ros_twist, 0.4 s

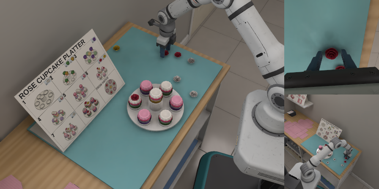R 574 -311 28, -1 0 -100, -21 -98 0, 50. Camera 325 736 1096, 20 -56 -80, -95 -32 -1

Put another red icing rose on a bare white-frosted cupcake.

twist: {linear: {x: 0.000, y: 0.000, z: 0.000}, angular: {x: 0.00, y: 0.00, z: 0.00}}
gripper: {position: 0.026}
